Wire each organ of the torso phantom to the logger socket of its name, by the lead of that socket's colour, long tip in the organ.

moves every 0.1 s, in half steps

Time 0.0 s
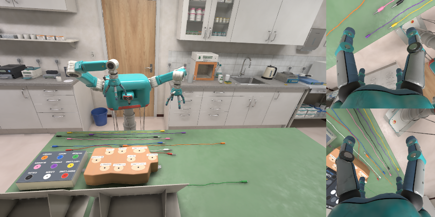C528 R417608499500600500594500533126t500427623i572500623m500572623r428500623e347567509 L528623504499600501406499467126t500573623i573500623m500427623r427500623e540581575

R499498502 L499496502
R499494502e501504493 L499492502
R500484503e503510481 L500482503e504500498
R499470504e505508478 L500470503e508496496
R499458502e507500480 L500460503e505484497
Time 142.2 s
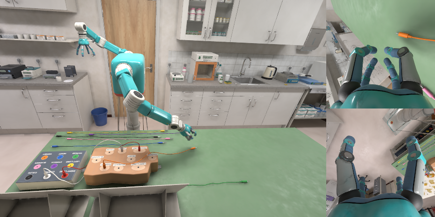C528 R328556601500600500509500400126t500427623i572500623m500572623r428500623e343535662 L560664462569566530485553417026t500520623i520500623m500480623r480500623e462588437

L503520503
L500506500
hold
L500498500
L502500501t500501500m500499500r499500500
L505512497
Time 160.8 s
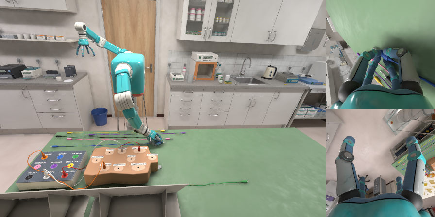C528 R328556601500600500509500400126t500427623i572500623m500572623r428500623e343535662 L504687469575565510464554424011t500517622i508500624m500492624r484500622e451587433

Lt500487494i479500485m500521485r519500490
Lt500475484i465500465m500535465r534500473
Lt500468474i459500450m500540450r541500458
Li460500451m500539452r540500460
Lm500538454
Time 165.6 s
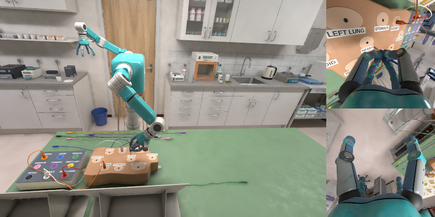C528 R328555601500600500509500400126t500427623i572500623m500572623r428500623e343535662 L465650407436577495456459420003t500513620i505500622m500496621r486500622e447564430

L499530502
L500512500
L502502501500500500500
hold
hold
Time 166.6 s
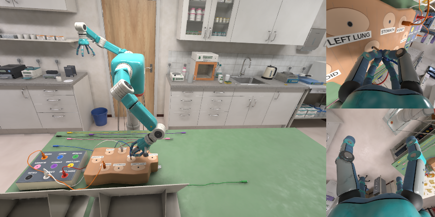C528 R328556601500600500509500400126t500427623i572500623m500572623r428500623e343535662 L464659407433574496457456421003t500513620i505500622m500496621r486500622e449572431

L497506503
L497506503
L499508502t500477483i465500464m500533466r535500469
L497510500t500475480i463500458m500536460r538500464
L498508499t500472477i461500453m500538455r540500459
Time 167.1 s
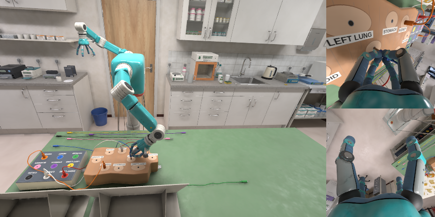C528 R328556601500600500509500400126t500427623i572500623m500572623r428500623e343535662 L464661408433574496456456421003t500513620i505500622m500496621r486500622e449573431

hold
hold
hold
hold
hold
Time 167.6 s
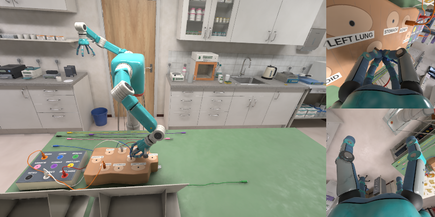C528 R328556601500600500509500400126t500427623i572500623m500572623r428500623e343535662 L464662408433574496456456421003t500513620i505500622m500496621r486500622e449573431

hold
hold
L498508499
L500516500
L500520500
L500522500
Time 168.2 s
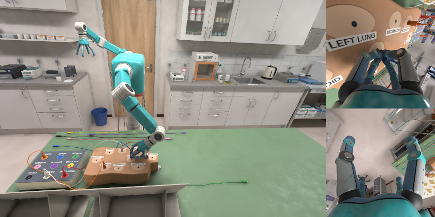C528 R328556601500600500509500400126t500427623i572500623m500572623r428500623e343535662 L465664408433574496457456421003t500513620i505500622m500497621r486500622e450576431

L501524498
L503528500
L503532500
L504528501
L504522501
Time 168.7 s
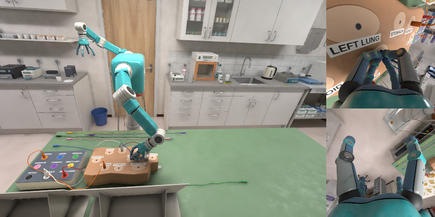C528 R328556601500600500509500400126t500427623i572500623m500572623r428500623e343535662 L464668408432573495457455422003t500513620i505500622m500497621r486500622e452580432

hold
hold
L504522501
hold
hold
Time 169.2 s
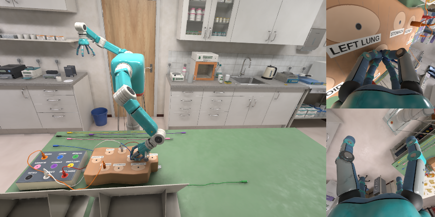C528 R327556602500600500509500400126t500427623i572500623m500572623r428500623e343535662 L465668408432573495457455422003t500513620i505500622m500497621r486500622e452580432

L503510500i462500454m500537456
L500500500t500479485i469500469m500529471r533500472
L500498500t500494497i492500492m500506493r514500492
Lt500506503i512500501m500486502r497500501
L502498501t500508503i514500502m500484503r494500501
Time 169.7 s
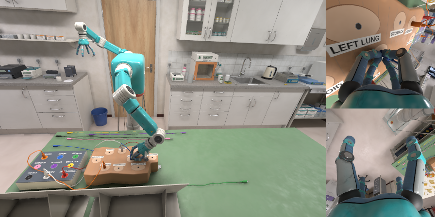C528 R328556601500600500509500400126t500427623i572500623m500572623r428500623e343535662 L465667408433574496457456421004t500513621i507500621m500496620r485500622e451578432

L500498500t500507502i512500502r494500501
Lt500506502i510500503r495500501
L500496500t500502501i510500503m500493502
L507490501501498498500t500499500i510500503m500492502r500500501
L514480502501494496500i510500503r501500500
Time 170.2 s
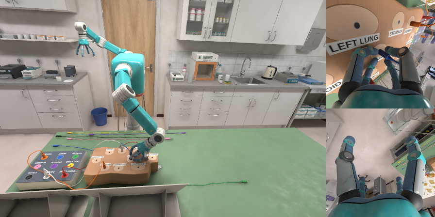C528 R328556601500600500509500400126t500427623i572500623m500572623r428500623e343535662 L464666408433574495457456421026t500522624i516500622m500482623r478500623e451577431

L524460502499490494500i508500502m500498500
L531440503501488490500i501500500m500501500
L535416505510490485500i497500499
L525402508520494483500i496500499
L480412515532500490500m500501500
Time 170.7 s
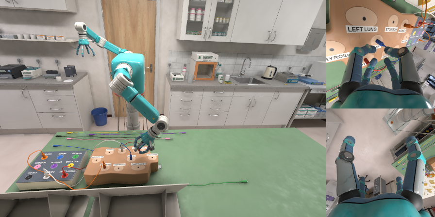C528 R328556601500600500509500400126t500427623i572500623m500572623r428500623e343534662 L472651408441581494460464416028t500520623i522500624m500479623r479500624e448561431

L430434525541504498500
L402458530545514499500
L396474531547524497500i499500500
L396482531543534492500
L398486529537540487500
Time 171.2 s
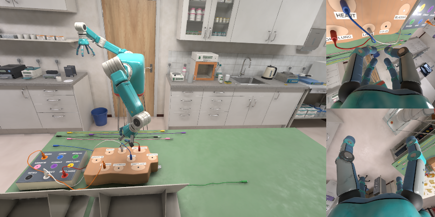C528 R328556601500600500509500400126t500427623i572500623m500572623r428500623e343535662 L448638417449578537446504416027t500520623i520500623m500480623r479500623e441542434

L399486530528544482500
L399486530521548478500
L399488530511552475500
L400490529499554476500
L403490529488554480500
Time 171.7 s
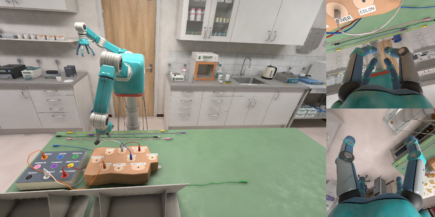C528 R328556601500600500509500400126t500427623i572500623m500572623r428500623e343535662 L420635426489577563418529450027t500520623i520500623m500480623r479500623e437536437

L403492531479552482500
L405496530471550488500
L405502530464548496500
L406506531458544504500
L406508531456540512500
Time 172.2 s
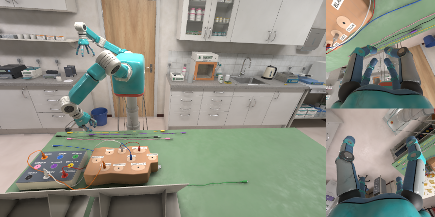C528 R328556601500600500509500400126t500427623i572500623m500572623r428500623e343535662 L394635434520591536405527483027t500520623i520500623m500480623r479500623e434538436

L405510530455532522500
L405516530459522533500
L405520530467510543500
L406524531479498550500
L410524529491486555500
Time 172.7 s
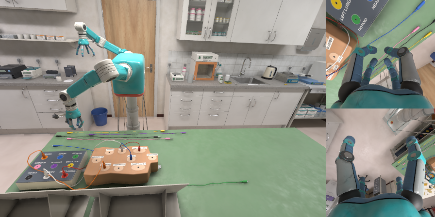C528 R328556601500600500509500400126t500427623i572500623m500572623r428500623e343535662 L366641442492600502401492494027t500520623i520500623m500480623r479500623e431548432

L414524528501478555500
L419522526509472555500
L421522525516468553500e493560489
L417522527521464549500
L413526526524464546500
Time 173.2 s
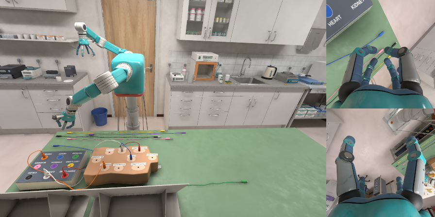C528 R328556601500600500509500400126t500427623i572500623m500572623r428500623e343534662 L342648449446584501421449466027t500520623i520500623m500480623r479500623e430564429

L414530525528462542500
L417536522529460537500
L426544519527462527500
L439552517523468516500e479626547
L463550510515478507500e479582537
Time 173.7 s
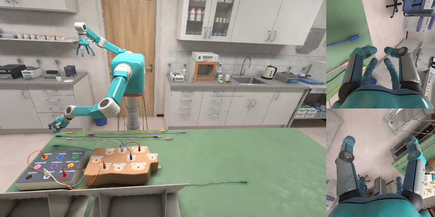C528 R328556601500600500509500400126t500427623i572500623m500572623r428500623e343534662 L320659456424565497455444430027t500520623i520500623m500480623r479500623e427603436

L486540504507488501500
L500522500
L503504500500498500500
hold
hold
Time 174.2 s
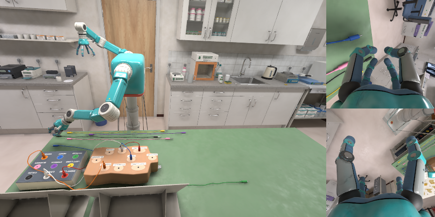C528 R328556601500600500509500400126t500427623i572500623m500572623r428500623e343535662 L318665456425565494459446426027t500520623i520500623m500480623r479500623e425609439

L501514496i501500500m500499500
L502534488
L501556483500498500500e502538525
L501568480500496500500e505554538
L503568481e507556542
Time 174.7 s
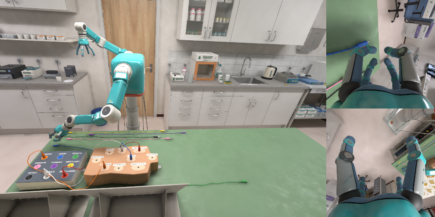C528 R328556601500600500509500400126t500427623i572500623m500572623r428500623e343534662 L318675454425566494460447426028t500520623i521500623m500479623r479500623e426617444

L503560487e504550539
L504544493e500536531
L501526498e499522523
L500516500e497516516
L501510498t500495500i495500500m500505500r505500500e498512512
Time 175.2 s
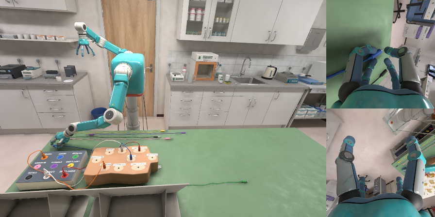C528 R328556601500600500509500400126t500427623i572500623m500572623r428500623e343534662 L319688451425565493460446426028t500520623i521500623m500479623r479500623e426625452

L503508500t500494500i495500500r506500500
L504508501t500494499i495500500m500504500
L506506499t500494499i501500500m500498500r506500499
L506506499t500495500r506500499
Lt500496500r506500500e504508508
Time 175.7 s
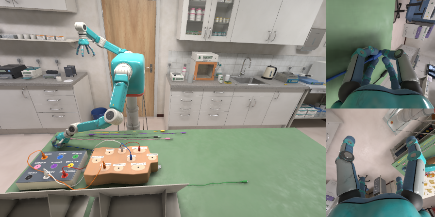C528 R328556601500600500509500400126t500427623i572500623m500572623r428500623e343534662 L319689451424565493461446426015t500512623i516500623m500484622r486500623e426626453

L506506499t500496500m500498501r505500500
Lt500495500r505500500
Lr506500500
Lt500495500r506500500
Lt500498498i498500499m500502499r504500497
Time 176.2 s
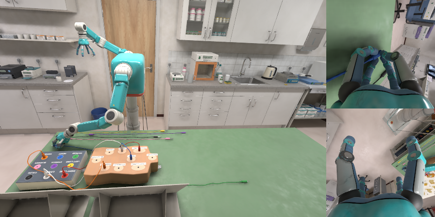C528 R328556601500600500509500400126t500427623i572500623m500572623r428500623e343534662 L319689451424565493461446425010t500507624i516500622m500484622r492500624e426627454

Lt500497498i496500499m500504499r506500496
hold
Lt500497498m500503499r505500497
hold
hold
Lt500498498r504500497
hold
hold
Lt500498499
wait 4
Lr503500498
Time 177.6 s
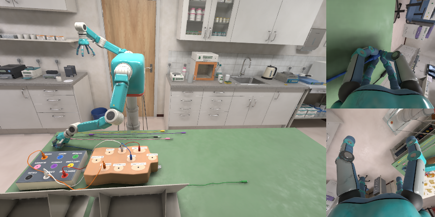C528 R328556601500600500509500400126t500427623i572500623m500572623r428500623e343534662 L319689451424565493461446425009t500507622i516500623m500485622r492500622e426627454

Lt500498499
hold
hold
hold
hold
hold
hold
Lt500499499
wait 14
L503502500
L502498501t500502499i498500499m500502499r499500499
L502496501t500508501i501500500m500499500r493500501
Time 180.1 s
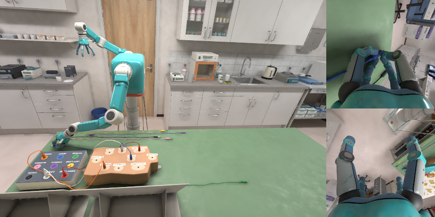C528 R328556601500600500509500400126t500427623i572500623m500572623r428500623e343534662 L319689451425565493460446425010t500508622i516500623m500485622r492500622e426627454

L503494500t500512501i502500500m500497500r488500501
L503498500i502500500r489500501
L501504498t500497500m500499500r503500500
L503508500t500496500m500499500r503500500
L503508500m500498501r504500500
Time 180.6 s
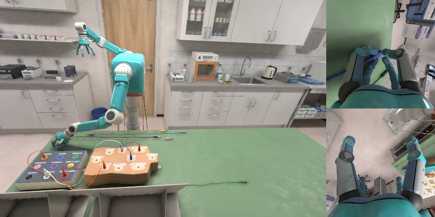C528 R328555601500600500509500400126t500427623i572500623m500572623r428500623e343534662 L319689451424565493461446425017t500514623i517500622m500483622r486500623e426627454

Lt500496500r504500500
L503508500i502500501r504500500
Lt500496500r505500500
Lt500496500r505500500
Lt500496500r505500500
Lt500496500r506500500
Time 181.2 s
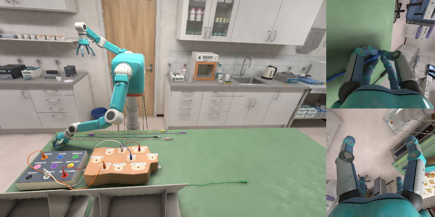C528 R328556601500600500509500400126t500427623i572500623m500572623r428500623e343534662 L319689451424565493461446425011t500508623i517500622m500483622r492500624e426627454

Lt500495500
Lt500498499i499500500m500501500r504500498
Lt500497497i497500499m500503499r507500495
hold
L503508500r506500496
hold
Lr505500497
hold
hold
Lt500498498
Lr505500497
hold
Lt500498499r504500498
hold
hold
Lt500498499
hold
hold
hold
Lr504500498
hold
hold
hold
Lt500499499
Lr503500498
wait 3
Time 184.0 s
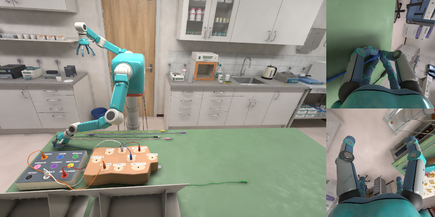C528 R328556601500600500509500400126t500427623i572500623m500572623r428500623e343534662 L319689452424565493460446425010t500508622i516500622m500485622r493500623e426627454

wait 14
L504506498t500500499r501500498
L504504498t500506500i501500500m500499500r494500500
L503502500t500512501i503500501m500496501r487500501
L503500500t500513501i504500501r485500501
L503498500m500495501r489500501
L503496500t500503500i504500501m500495501
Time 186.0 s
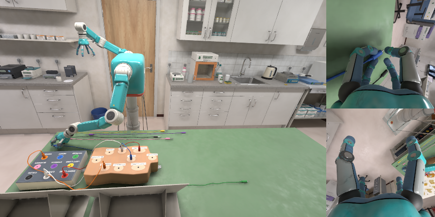C528 R328556601500600500509500400126t500427623i572500623m500572623r428500623e343534662 L319689451425565493460446425026t500522623i518500622m500482622r479500623e427627454

L503494500r499500500
L503490500i503500501m500496501
L503484500i501500501m500497502
L502474501t500499500m500500501
L502462501i499500500
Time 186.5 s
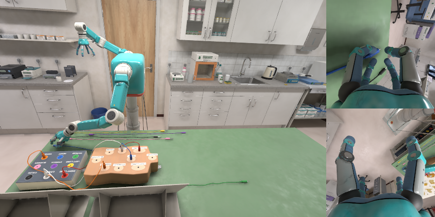C528 R328556601500600500509500400126t500427623i572500623m500572623r428500623e343534662 L319685451425566493460447425029t500521623i521500624m500478624r479500623e428626453

L502450501t500499501m500502499r501500500e505482481
L502450501e504480480
L502458501
L500476500
L500490500
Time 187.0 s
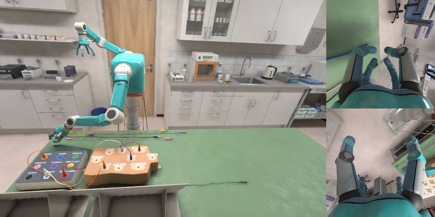C528 R328556601500600500509500400126t500427623i572500623m500572623r428500623e343534662 L319675452425565493460447425027t500520623i521500623m500480623r480500623e429622449

hold
hold
R502496501
R502486501e500490500 L501488498e507518526
R503470500e500474500 L501470498e512526554
R503456500e500460500 L503456500e508516562
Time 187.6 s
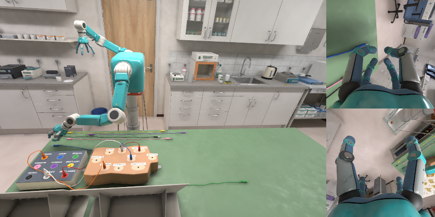C528 R327552601500600500509500400126t500427623i572500623m500572623r428500623e343532662 L319672451425566493460447425027t500520623i521500623m500480623r480500623e431625454

R503452500e500456500 L503450500e503502555
R502454501e500458500 L503454500500498500500e500496550
R502464501e500464503 L501464498e496492546
R502480501e500478503 L501480498e495500540
Le495506525
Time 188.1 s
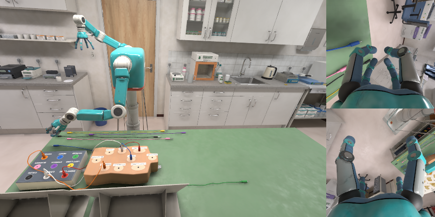C528 R328543601500600500509500400126t500427623i572500623m500572623r428500623e343521662 L319663451425566493461447425027t500520623i521500623m500480623r480500623e431624467

hold
R501496498
hold
hold
L501486508499502502500
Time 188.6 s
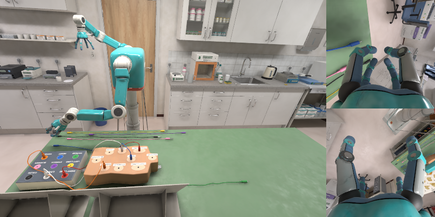C528 R328543601500600500509500400126t500427623i572500623m500572623r428500623e343521662 L319662452425565493461447425027t500520623i521500623m500480623r480500623e430625468

L500474518496502505500
L501484527496502505500
L500504531
L499520523501500498500
L501530508504498495500
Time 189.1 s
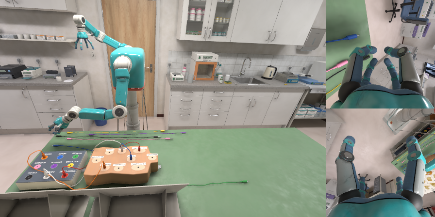C528 R328543601500600500509500400126t500427623i572500623m500572623r428500623e343521662 L319663458424564493461445426027t500520623i521500623m500480623r480500623e431627472

L502522501504498495500
hold
L502498501
hold
hold
L501510496
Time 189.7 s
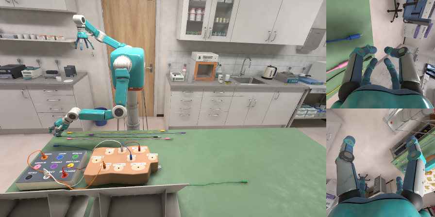C528 R328543601500600500509500400126t500427623i572500623m500572623r428500623e343521662 L319666458425566493460447425027t500520623i521500623m500480623r480500623e430627473

L501526490
L501546483
L502566478500502500500
L504570480
L503560484
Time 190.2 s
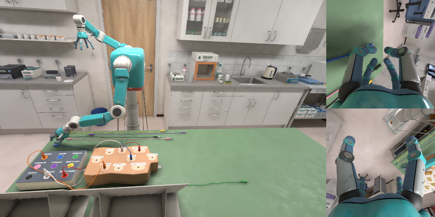C528 R328543601500600500509500400126t500427623i572500623m500572623r428500623e343521662 L320681453425566494460447425027t500520623i521500623m500480623r480500623e428627471

L501544490
L501530496
L503520500500502500500
L502512501t500498500i498500500m500501500r502500500
L502508501t500494500i494500500m500505500r505500500
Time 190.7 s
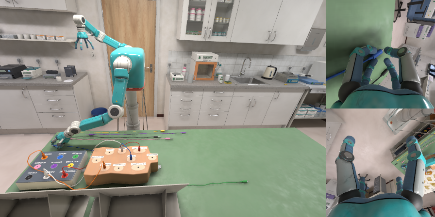C528 R328543601500600500509500400126t500427623i572500623m500572623r428500623e343521662 L320688452425566494459447426026t500520623i520500623m500480623r480500623e425626471

L502504501r505500500
L504504501t500494500i495500500m500504501r505500500
Lt500494500i501500500m500498500r505500500
L504504501t500494500m500498500r505500500
Lt500494500r506500500
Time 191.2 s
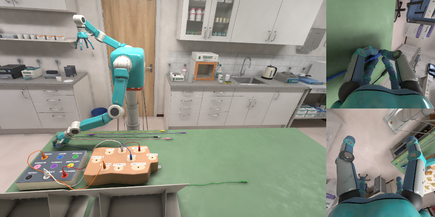C528 R328543601500600500509500400126t500427623i572500623m500572623r428500623e343521662 L320689452424565494459447426012t500510624i516500623m500484623r488500624e425626471

Lt500494500i501500500r506500500
Lt500494500r506500500
Lt500496499r506500499
Lt500496498i496500499m500503499r506500497
Lt500482487i476500485m500523486r525500481
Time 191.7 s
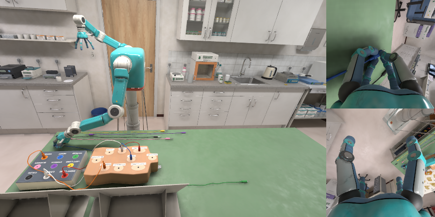C528 R328543601500600500509500400126t500427623i572500623m500572623r428500623e343521662 L320689452424565494459447426007t500505624i516500623m500484622r492500624e425626471

Lt500471475i462500468m500537469r538500461
Lt500468467i458500457m500541458r541500450
L504496498t500470470i460500459
L506490499i461500460m500541459
L506478499t500473473r540500453
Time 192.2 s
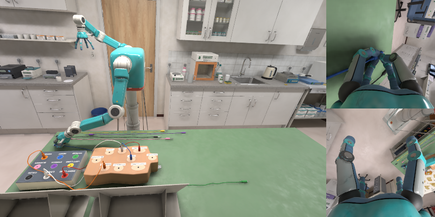C528 R327543601500600500509500400126t500427623i572500623m500572623r428500623e343521662 L320688452425566495459447426001t500500620i512500621m500485622r494500622e426626471

L506466502t500477479i466500469m500536469r536500463
L507464501t500480483i469500474m500533474r533500469
L507466501
L504474501
hold
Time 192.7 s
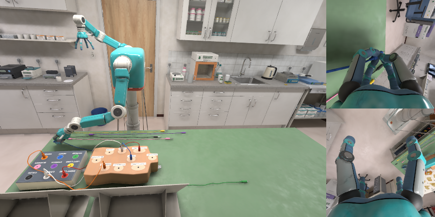C528 R328543601500600500509500400126t500427623i572500623m500572623r428500623e343521662 L321681453425566495459447426002t500500620i512500622m500485622r494500622e429627471

hold
L506480499496502505500
L510460501491508505500
L516442500479520500500e528478461
L520430498468534494500e529460438
